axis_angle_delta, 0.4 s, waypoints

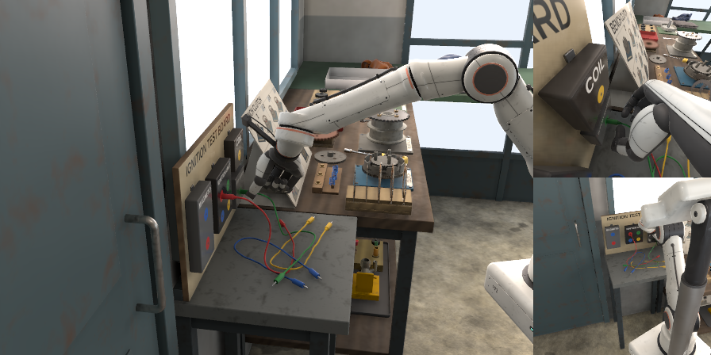R 693 -410 81, 48 -12 -87, -46 -88 -13, 9, tips 24 45 155, 25 89 157, 9 62 105, -14 57 93, -30 55 84. Base. Camera 868 906 724, -14 -90 -41, -99 16 -1

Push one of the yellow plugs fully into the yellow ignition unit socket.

position: -7.2 3.8 2.2; rotation: -0.09 0.07 -0.99 24.8; gripper: 0.9; thumb: 0.0 0.0 0.0; index: 0.0 -0.1 0.0; middle: 0.0 0.0 0.0; ring: 0.0 0.1 0.0; little: 0.0 0.0 0.0
